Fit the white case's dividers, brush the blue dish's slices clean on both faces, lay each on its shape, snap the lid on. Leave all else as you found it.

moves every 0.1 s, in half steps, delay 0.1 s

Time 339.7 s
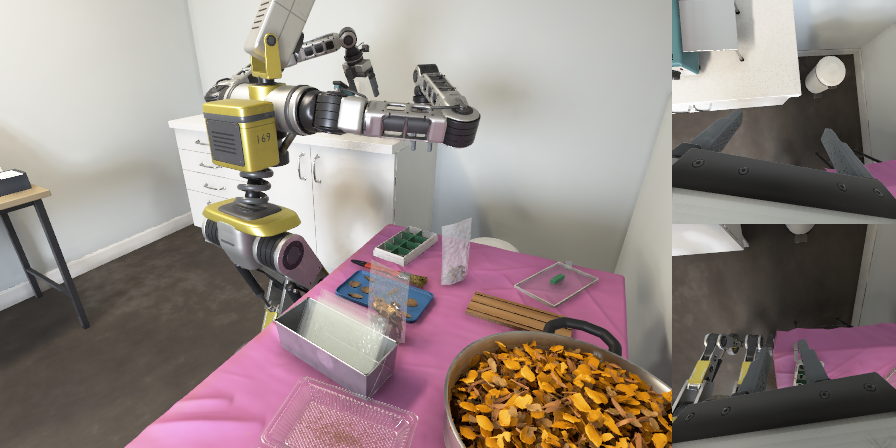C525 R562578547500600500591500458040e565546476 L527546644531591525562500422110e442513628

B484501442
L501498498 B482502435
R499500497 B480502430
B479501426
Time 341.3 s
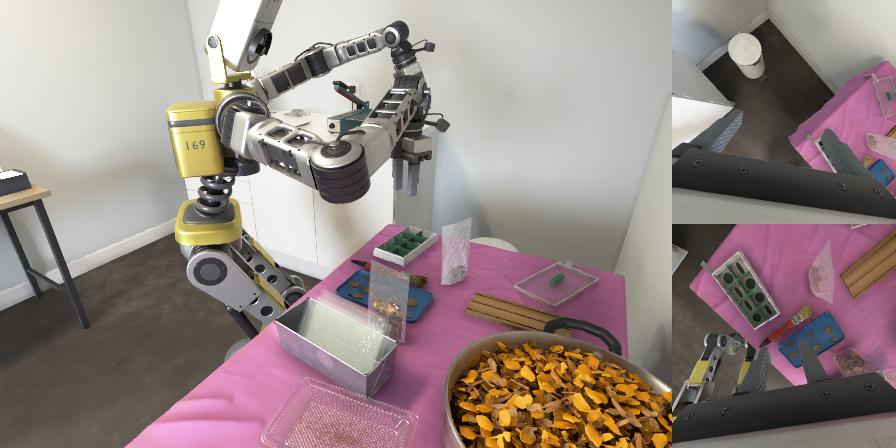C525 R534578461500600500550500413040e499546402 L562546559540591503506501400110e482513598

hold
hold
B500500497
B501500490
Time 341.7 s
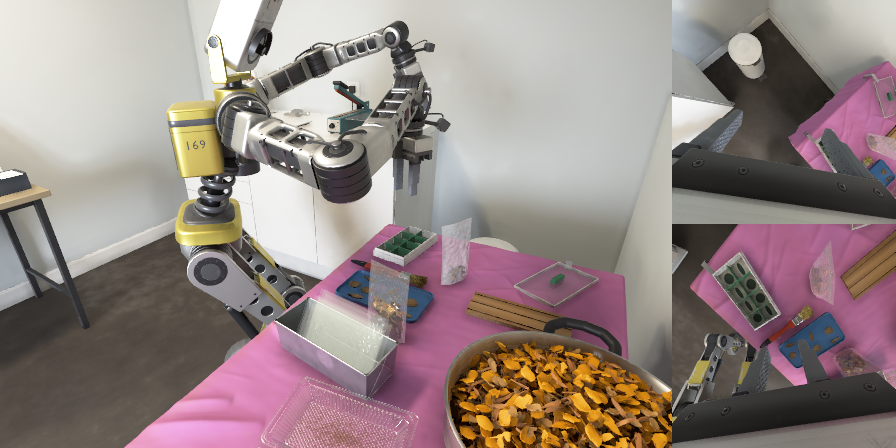C525 R534578461500600500550500413040e499546402 L562546559540591503506500400110e482513597

B503500481
B504500471
L501500498 B504500462
R498500499 B505500454
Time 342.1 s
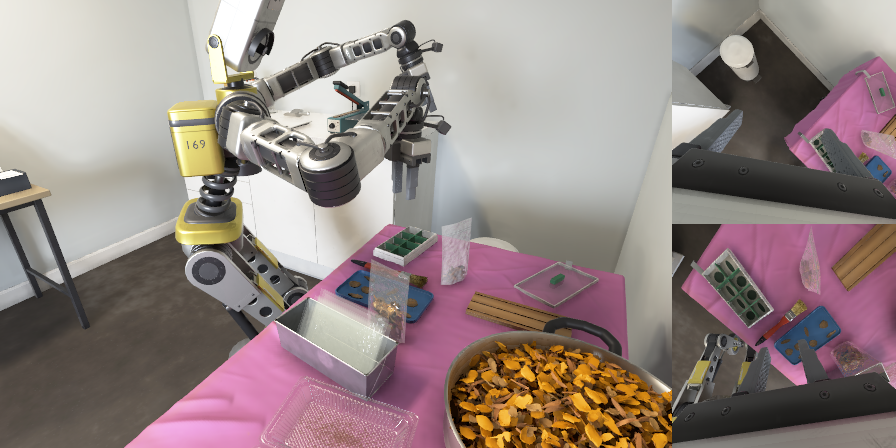C525 R531578452500600500542500409040e491546397 L567546548541591499497500400110e491513592

L499500497 B507500446
L501500498 B508499439
R501500498 B508499433
R499500497 B508499429
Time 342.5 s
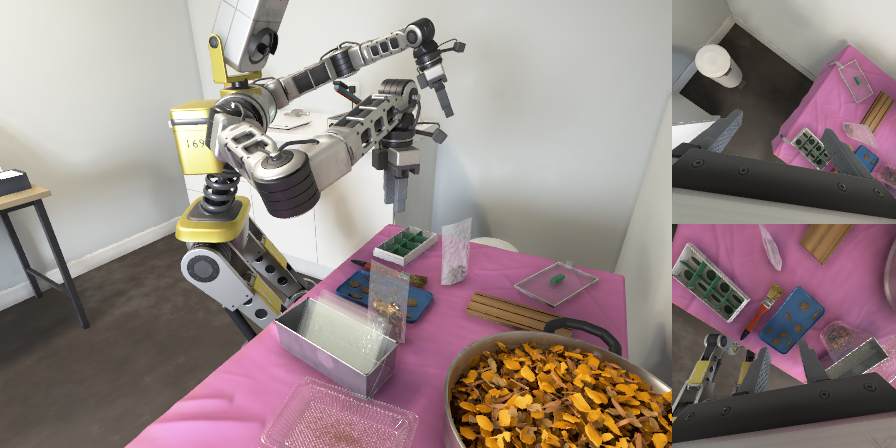C525 R522578433500600500525500403040e472546386 L576546521540591492479500402110e509513579

R498500499 L498500499 B509500425
B509500422
B510499421
B510499421
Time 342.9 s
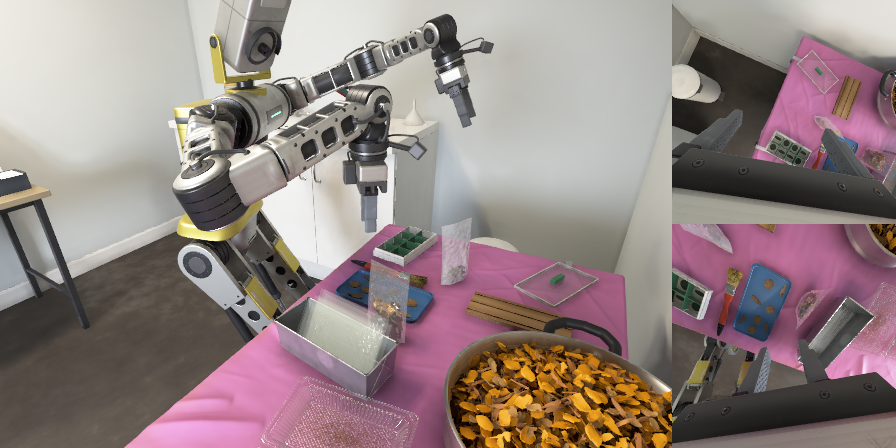C525 R506578412500600500501500400040e446546379 L578546485537591483456500410110e527513557

L501500498 B509499422
B509499424
B509500428
B508500432
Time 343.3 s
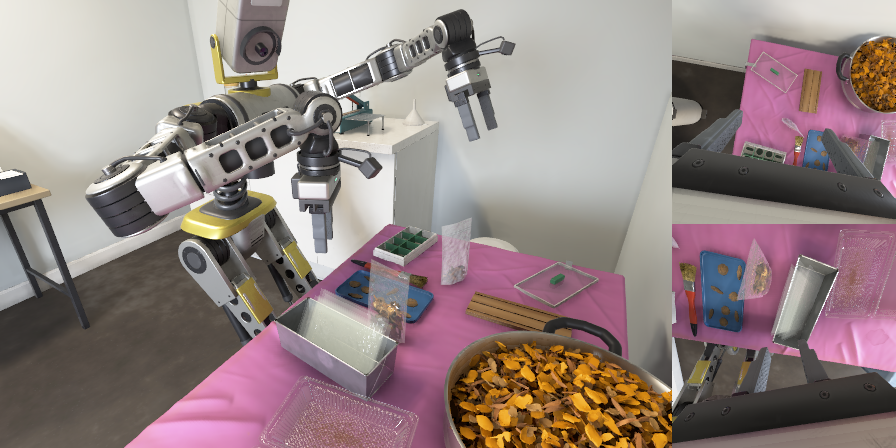C525 R485578396500600500478500402040e419546377 L572546449532591475437501423110e540513531

L501500503 B507500438
B507499445
B506499452
L502500501 B505500460
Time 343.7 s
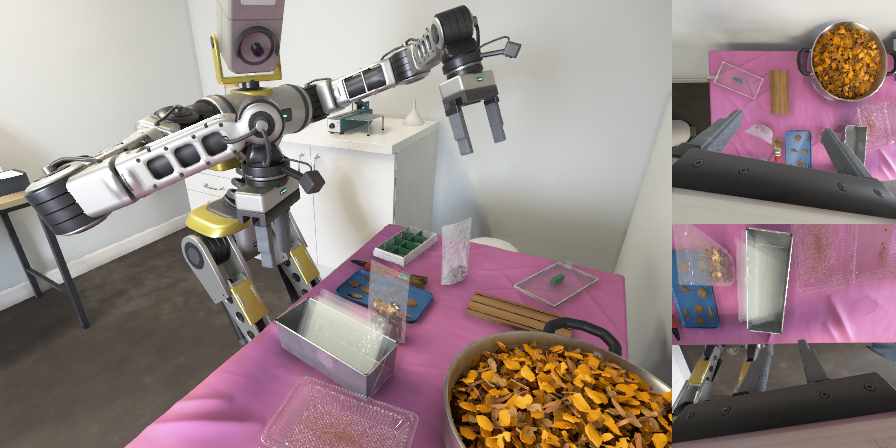C525 R467578387500600500461500408040e399546380 L563546425527591470424501435110e545513511

R502500501 B503500469
B502500478
B502500487
L502500501
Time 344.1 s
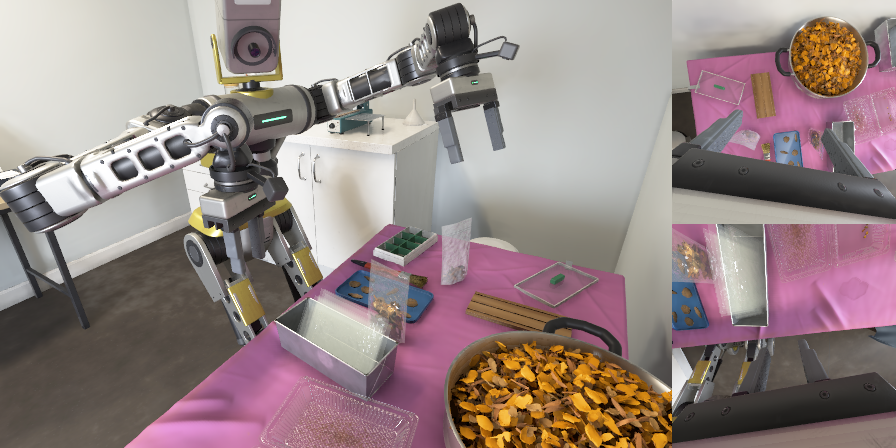C525 R460578385500600500455500411040e392546383 L558546415525591468420501441110e546513503

R503500499
L501500503
hold
hold
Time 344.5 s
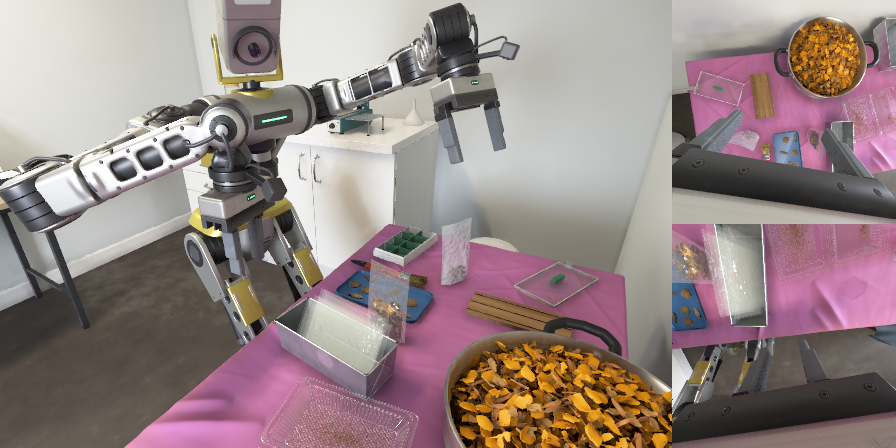C525 R460578385500600500455500411040e392546383 L558546416524591468420500441110e546513503

R507488504498488499500e504490498
R517478514498474496500e515482495
R541478536494454494500e530476491
R562486555491436492500e555486488
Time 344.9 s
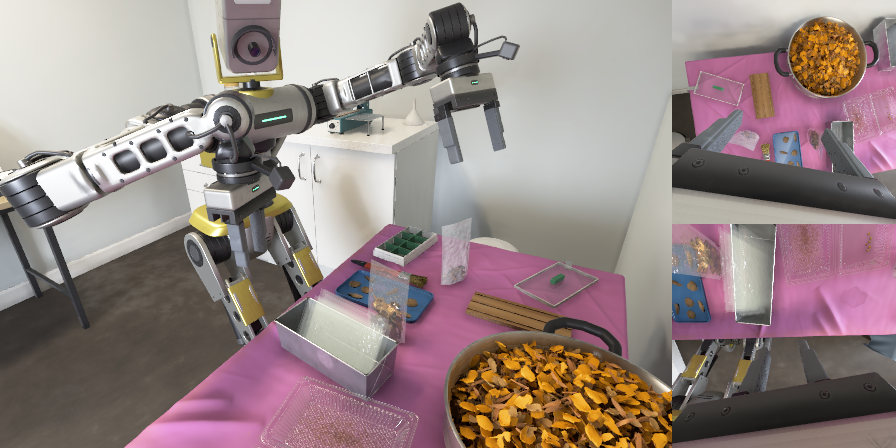C525 R465575389503600498473499404040e396543382 L558546416524591468420501441110e546513503

R574498565488426492500e570500488
R578508570487422494500e584506493
R578514570486420493500e585510498
R578520570483420493500e588510505
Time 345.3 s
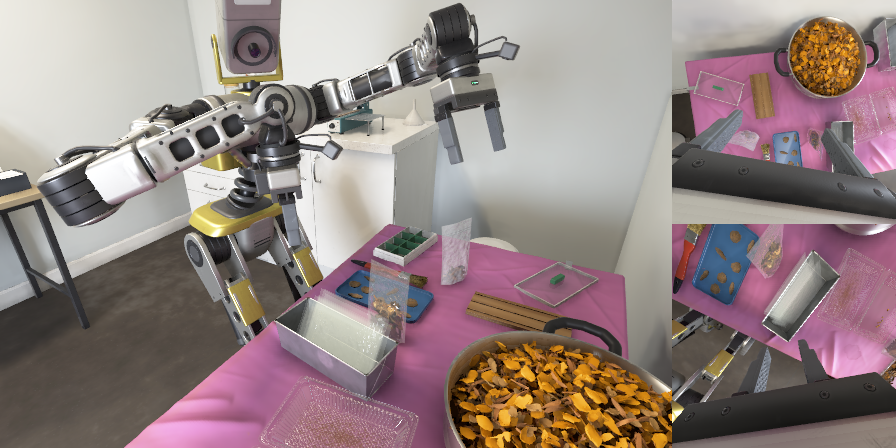C525 R482576404511599492531489406040e413544380 L558546416524591468420500441110e546513503

R579524569482422495500e587508509
R578526568481422497500
R578530568479422498500
R576532567477424499500
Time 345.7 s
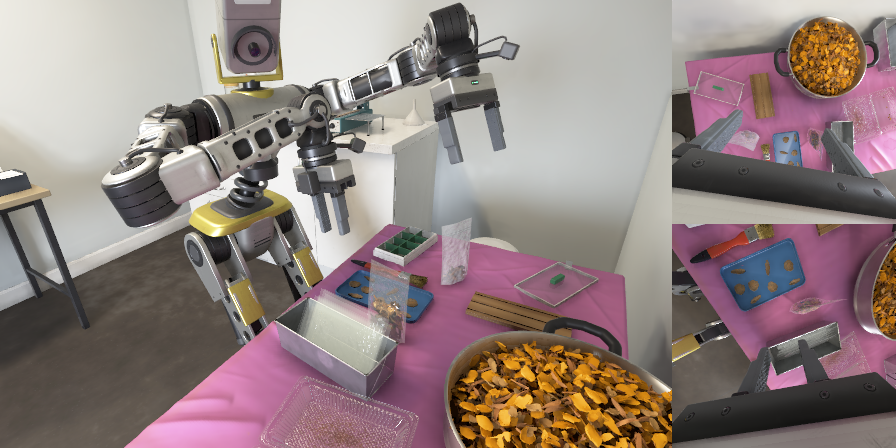C525 R499582419519597486578476443040e433546384 L558546416524591468420501441110e546513503

R573536567474424500500
R574538565474424500500
R573542564473424501500
R571546563469426504500
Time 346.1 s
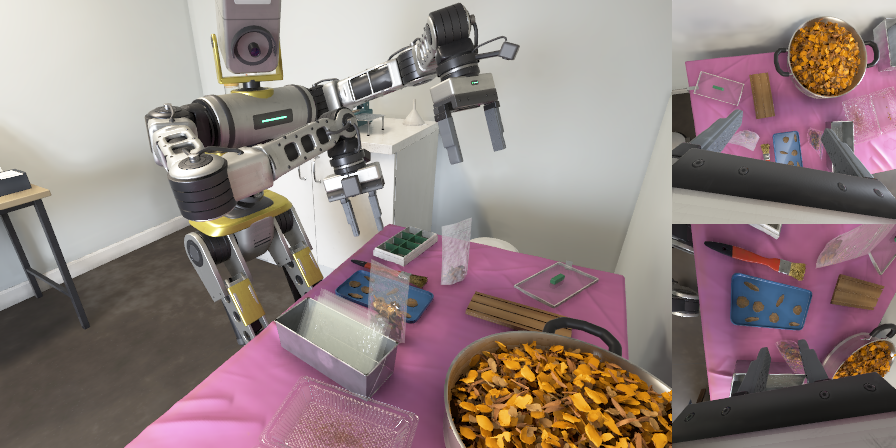C525 R516590433528594481596471501040e451547392 L558546416524591468420501441110e546513503

R569552559468426505500
R566558556468426505500
R560566551465428506500
R551574546464432507500
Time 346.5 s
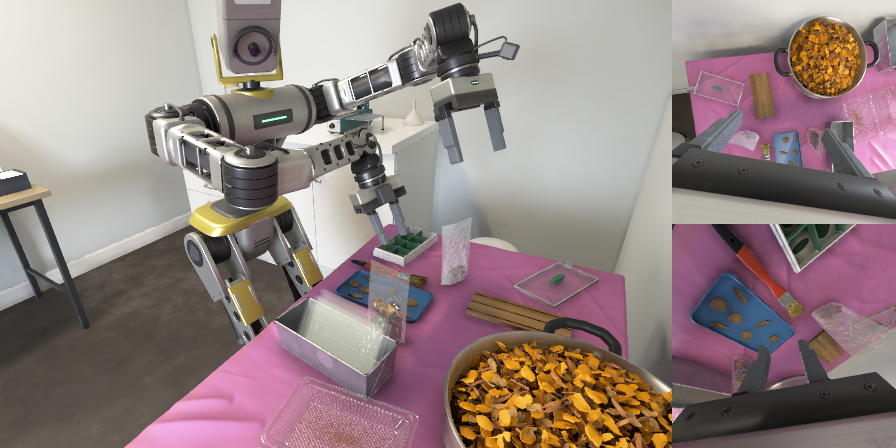C525 R530603446536590475580484558040e465548404 L558546416524591468420501441110e546513503

R535572530470442506500
R519562515477456506500
R508548503488478504500
R503534499497494501500
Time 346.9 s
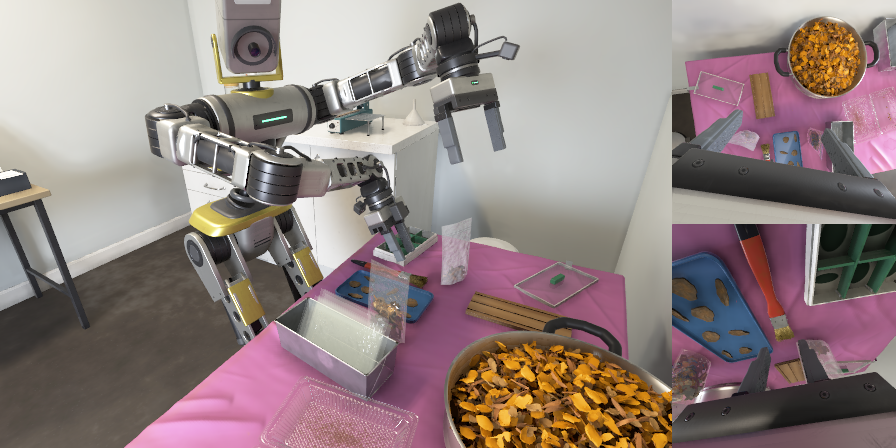C525 R535617451541587472556500583040e470551411 L558546416524591468420501441110e546513503

R498518499
hold
hold
hold
R501512498500502500497
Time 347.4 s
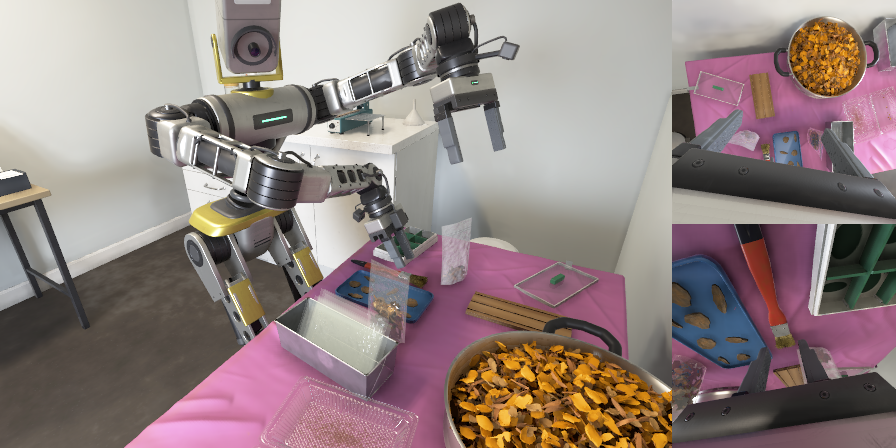C525 R535619451541587472556500583040e470553411 L558546416524591468420500441110e546513503

R502524497
R502532497
R502536497500502500500
R501532498
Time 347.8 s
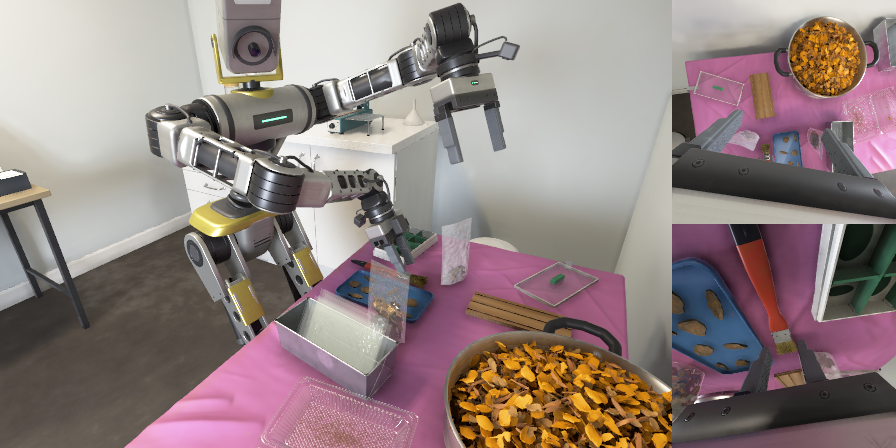C525 R536625450541587471557500582037e470556412 L558546416524591468420500441110e546513503

R500524500
R500514500
hold
hold
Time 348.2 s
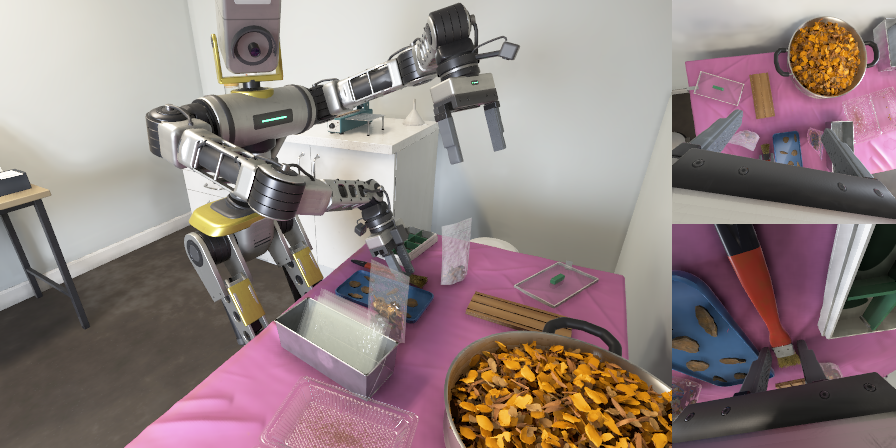C525 R536629450541587471558500582037e470558413 L558546416524591468420500441110e546513503

R498500499500500500494
hold
R500500500500500500494
hold
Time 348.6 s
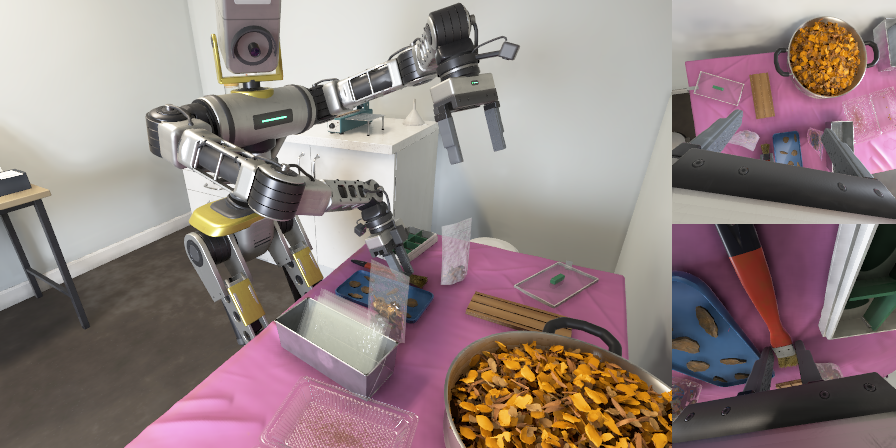C525 R536629450541587471558500582026e470558413 L558546416524591468420500441110e546513503

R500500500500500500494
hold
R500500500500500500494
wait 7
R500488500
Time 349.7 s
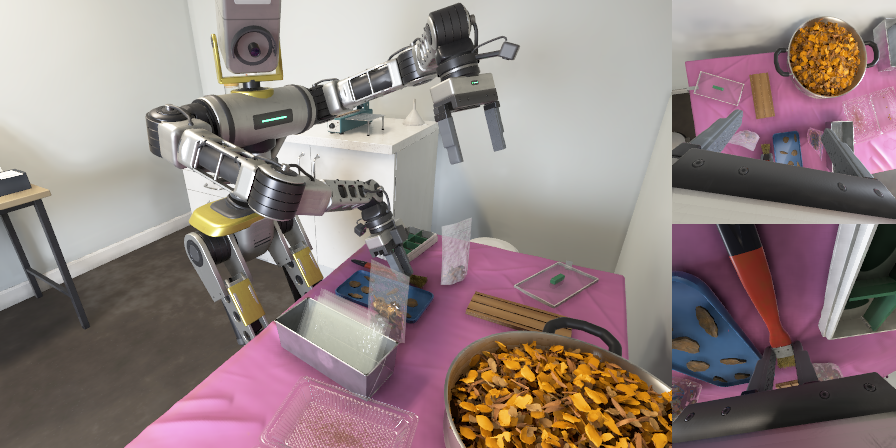C525 R536629450541587471558500582025e470558413 L558546416524591468420500441110e546513503

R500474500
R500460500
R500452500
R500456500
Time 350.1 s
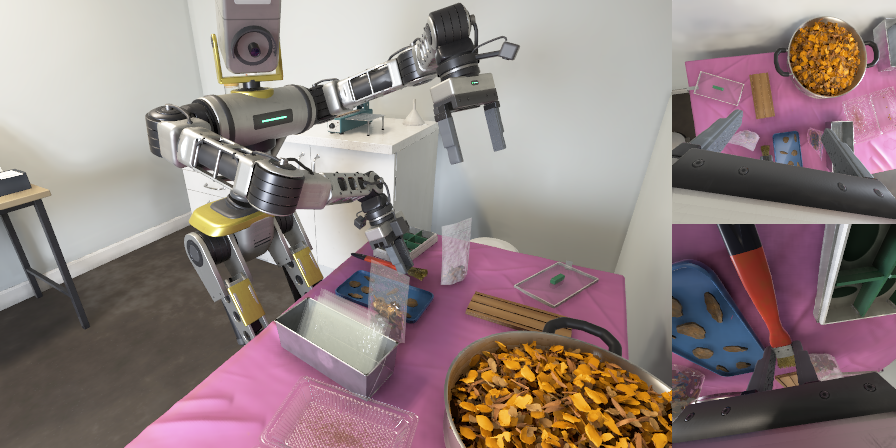C525 R536621450541587471558500582026e470554411 L558546416524591468420500441110e546513503

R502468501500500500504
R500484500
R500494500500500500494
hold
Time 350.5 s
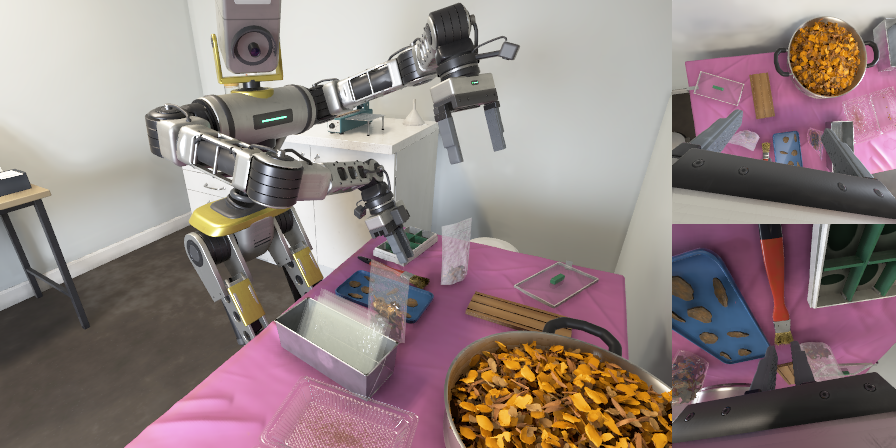C525 R536616450541587471558500582014e470552410 L558546416524591468420500441110e546513503

R500500500500500500495
R500500500
R500500500500500500529
R500506500
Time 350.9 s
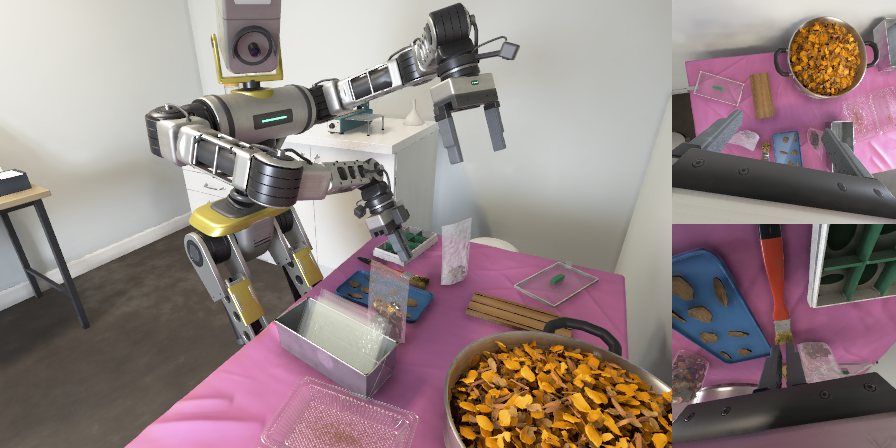C525 R536616450541587471558500582022e470552411 L558546416524591468420500441110e546513503

R500510500
R500512500
R500512500
hold
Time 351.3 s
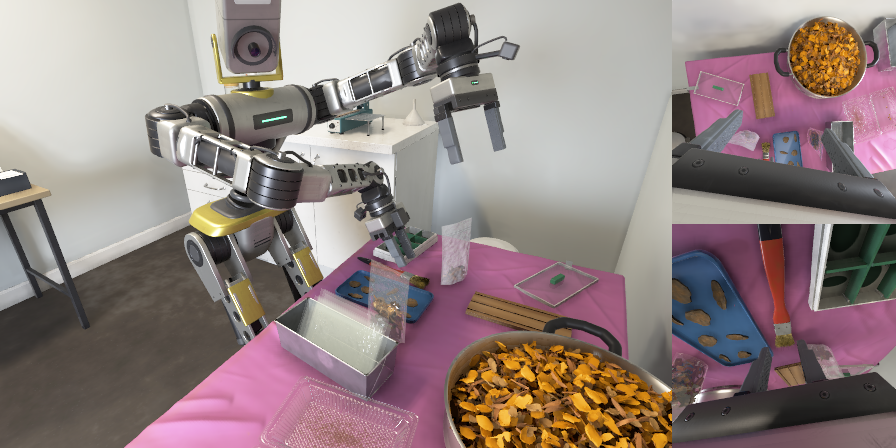C525 R536619450541587471558500582037e470553411 L558546416524591468420500441110e546513503

hold
hold
R503510499500508500503
R506522499500514500500
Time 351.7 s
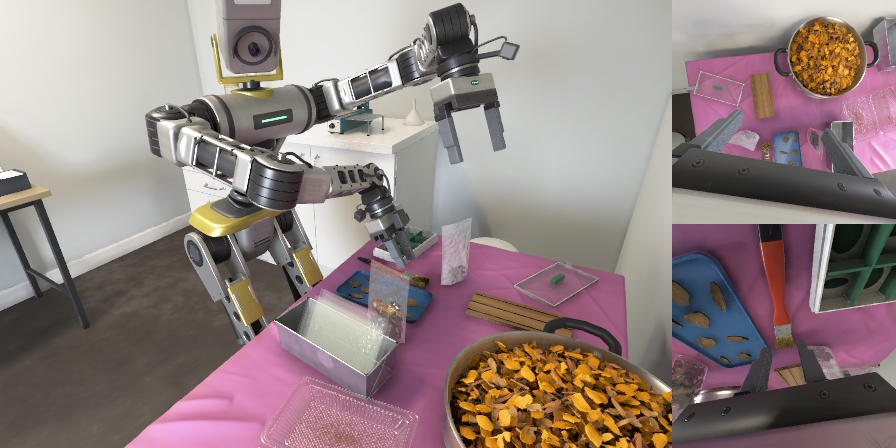C525 R536620450540587470559500580040e470554412 L558546416524591468420501441110e546513503

R506532499500514500500
R506536499500512500500
R503534499500508500500
R501526498
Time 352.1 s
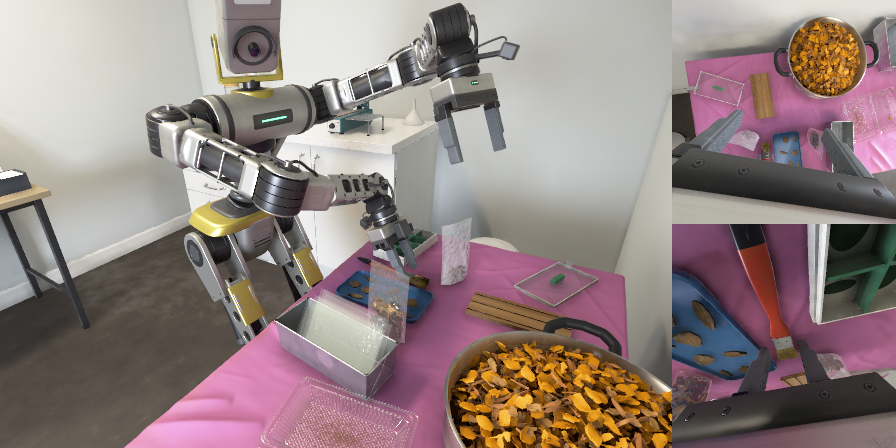C525 R537627450537587467566500575040e472558415 L558546416524591468420500441110e546513503

R500514500
R500504500
hold
R500500500502500501494
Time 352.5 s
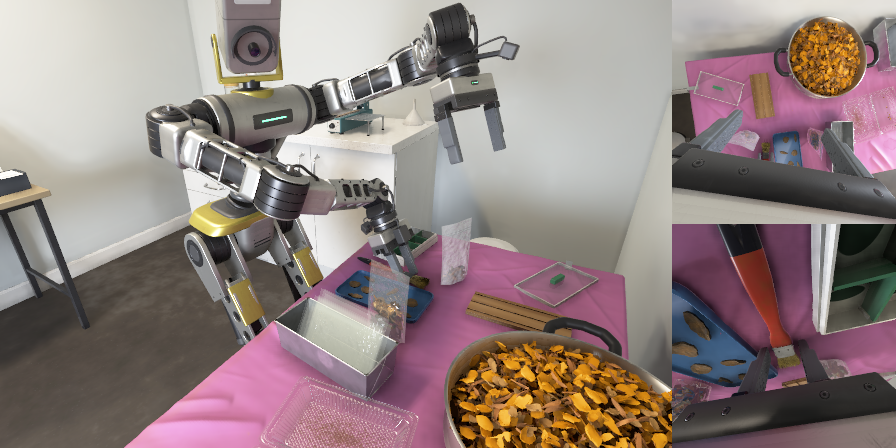C525 R537629450537586466567500575040e471560416 L558546416524591468420500441110e546513503

hold
R500500500500500500494
hold
R500500500500500500494
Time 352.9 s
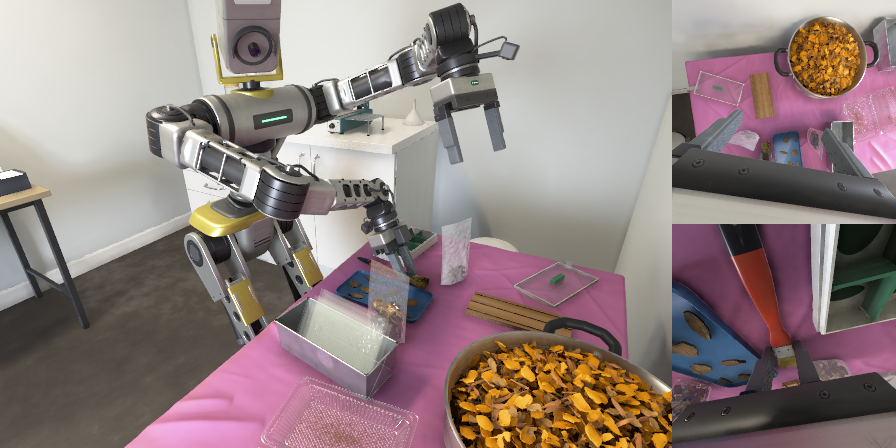C525 R537629449537587467567500575028e471560416 L558546416524591468420500441110e546513503

hold
R500500500500500500494
hold
R500500500500500500494
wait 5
R500488500
R500474500
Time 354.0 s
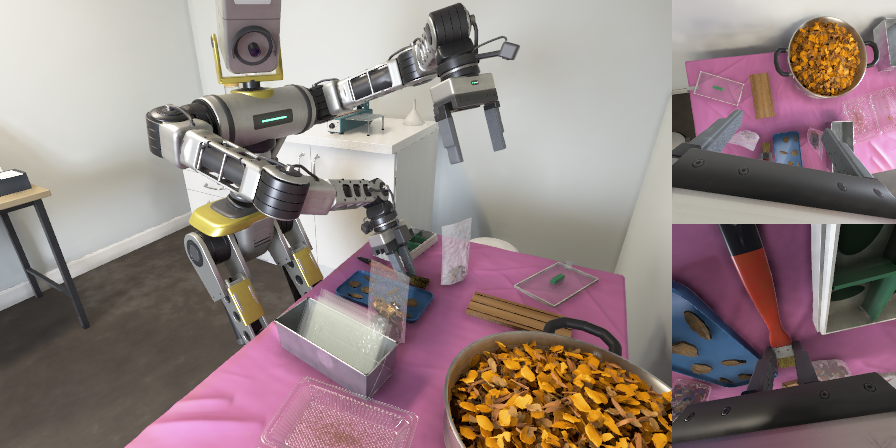C525 R537628450537587467566500575025e471559416 L558546416524591468420500441110e546513503

R500460500
R500452500
R500456500
R500468500
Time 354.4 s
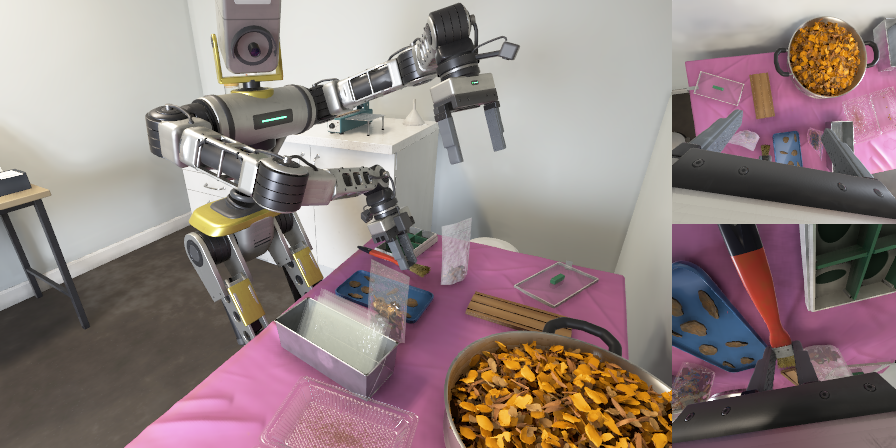C525 R537619450537587467566500575025e472554414 L558546416524591468420500441110e546513503

R500484500
R500496500
hold
hold
R496488495507506493490
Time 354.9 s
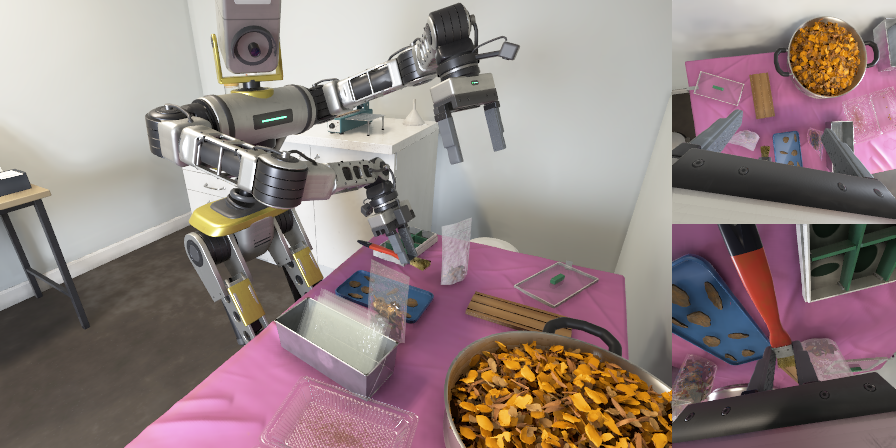C525 R537616449537587467567500575025e472553413 L558546416524591468420500441110e546513503

R492472487518514483500
R483450475536524474500
R474432466551532466500
R470420461561536466500
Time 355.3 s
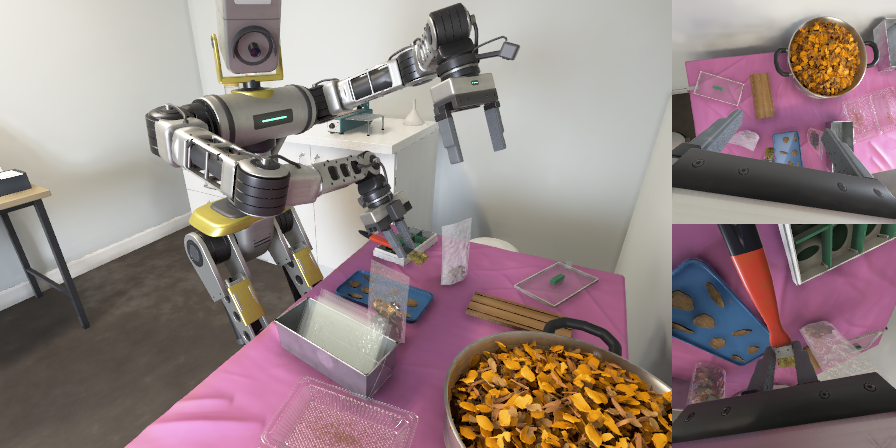C525 R533606445549585482575469558025e460553400 L558546416524591468420500441110e546513503

R469414460567536467500
R470412459571536472500
R468412458573534476500e383510452 L499502502500500500460
R467412459577530481500e385504463 L491512506502500501460
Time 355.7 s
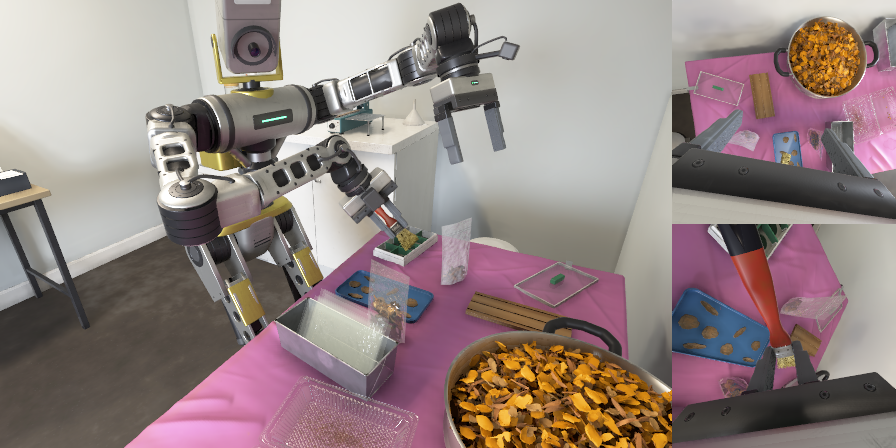C525 R526587436566575509574434510025e434556386 L558546416524591468419500441110e547513504

R467412459579528485500e392500475 L479524510503498502460
R467410459582524492500e400500485 L462546518506496506500
R464408460582520496500 L449564526509496508500
R464410460583516502500 L443574529509496508500
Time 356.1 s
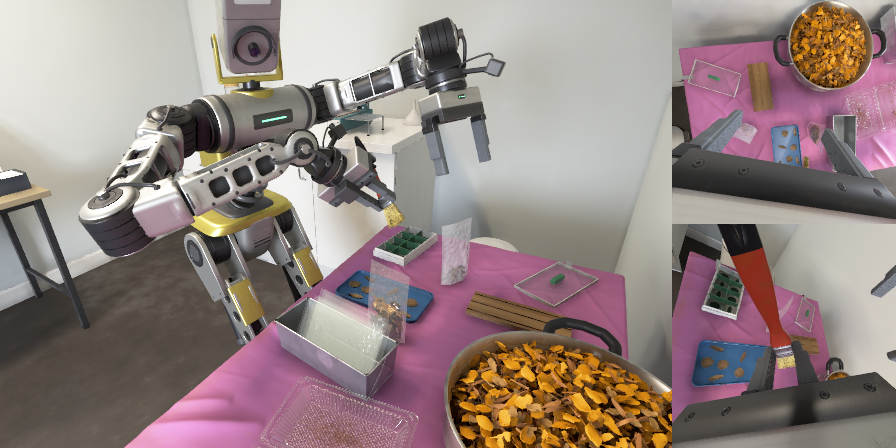C525 R518566427575555536566440455025e412556382 L550555420522593472421500439106e549516505

R464410460585512505500 L439576532511496509460
R463408459584506510500 L439576532510496511464
R463406459585502513500 L439576532510496511500e508526503
R463410461581496515500 L440578530511496509500e504522498
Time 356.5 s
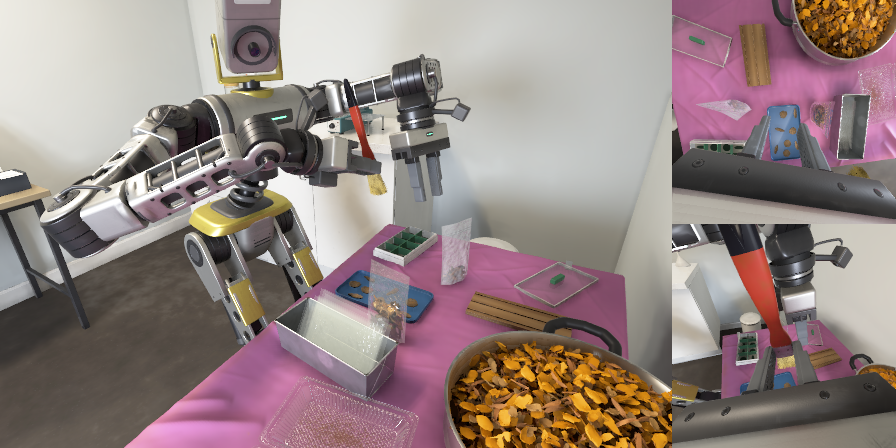C525 R510546417576529558564485425025e401557383 L537572426516597479423499436038e551523506

R464416464573492517500 L440578530511496509500
R473436472555492515500 L441578531509496508500
R485460483535494509500 L441578531509496508500
R493482493517496504500 L443580529511496509500
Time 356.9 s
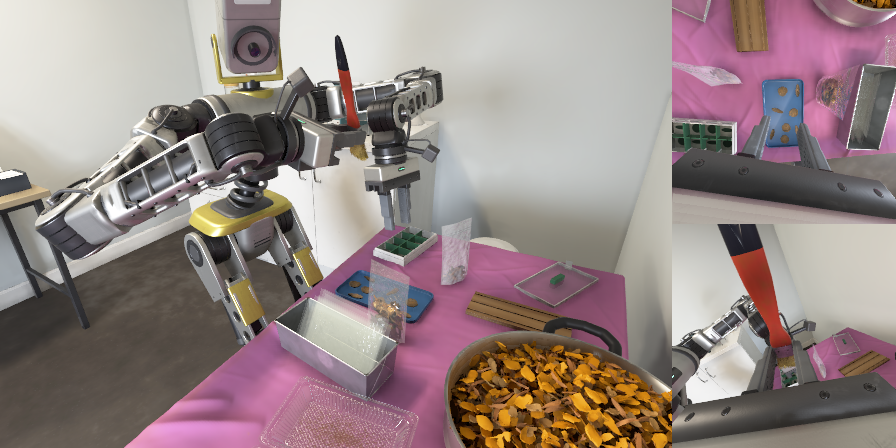C525 R504532411571509570567523429025e401558383 L523590433510599487425499434038e551530504

L444580528511494509500
L444580528511494509500
L446582527509496508500e490540482
L452582526509496508500e487542480
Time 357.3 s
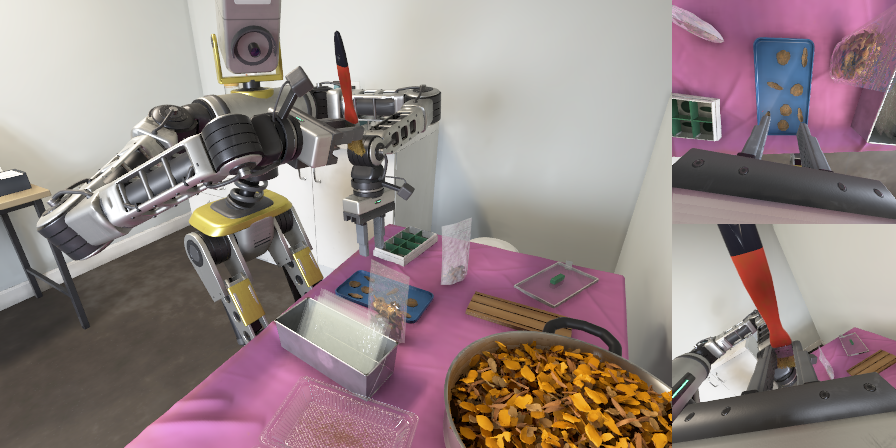C525 R504531410570508571567525431025e401558383 L511608439504600495428499431038e550539500

L460578521510496507500e488542482
L475560512507498504500
L489538505
L499518502502500501500
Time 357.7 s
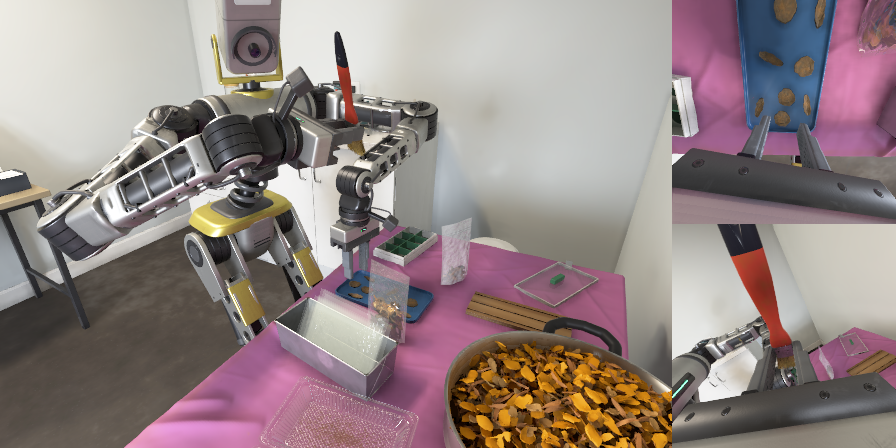C525 R504531410570508571567525430025e401558383 L505621442501600500429500429038e548547497

hold
L500500500
hold
L500502500
L500510500499508502500
L502518501499514502500
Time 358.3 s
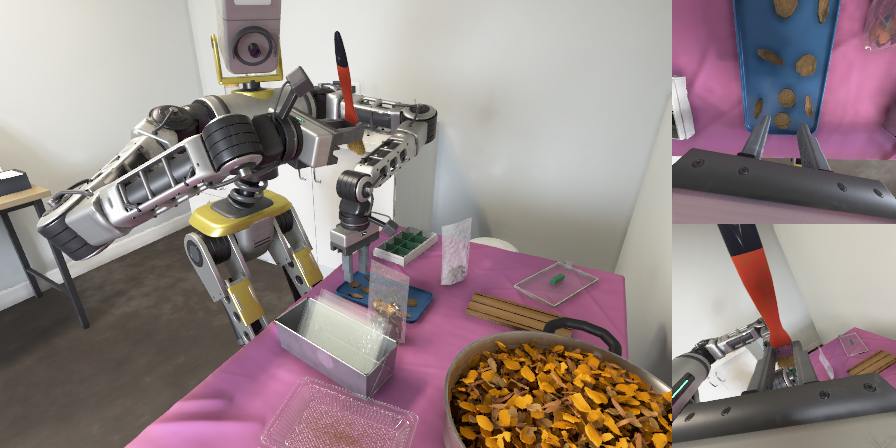C525 R504531410570508571567525430025e401558383 L505623443500600500429500430038e547548497

L503524502500512500500
L502526501
L500526500
L500522500
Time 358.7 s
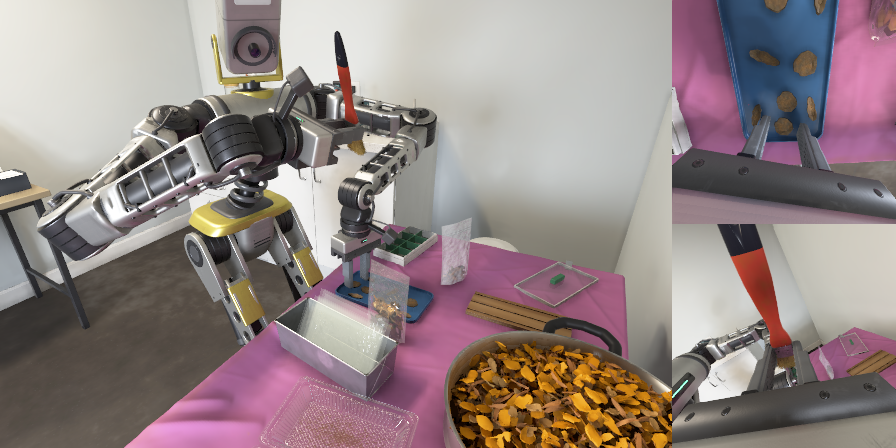C525 R504531410570508571567525430025e401558383 L506628443500600500424500435038e547551497

L500512500
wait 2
L500504500
L500502500
hold
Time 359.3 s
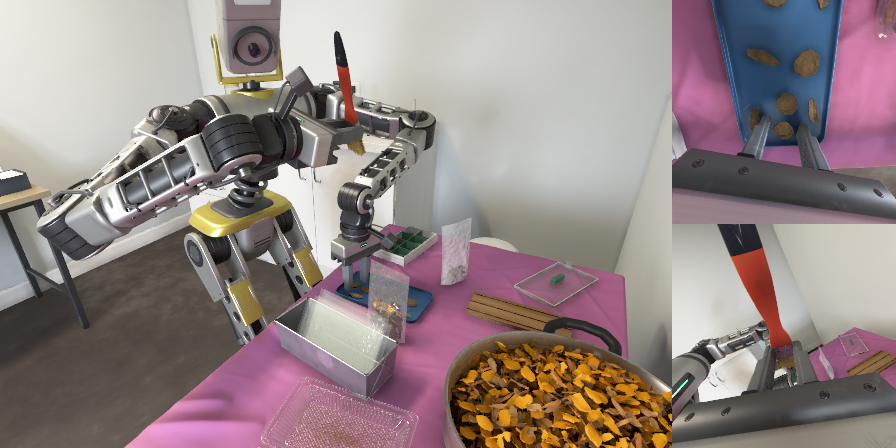C525 R504531410570508571567525430025e401558383 L506629443500600500424500435038e547551497

hold
L500500500500500500483
hold
hold
hold
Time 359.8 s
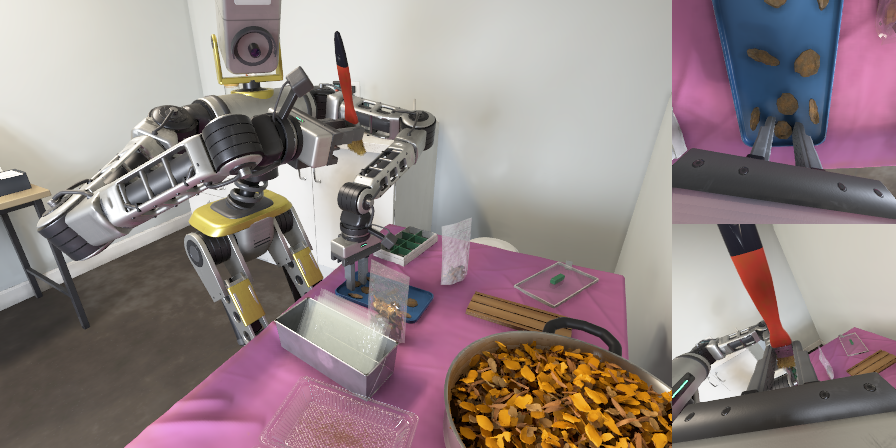C525 R504531410570508571567525430025e401558383 L506629443500600500424500435024e547551497

hold
hold
L500486500
L501466498499500502500
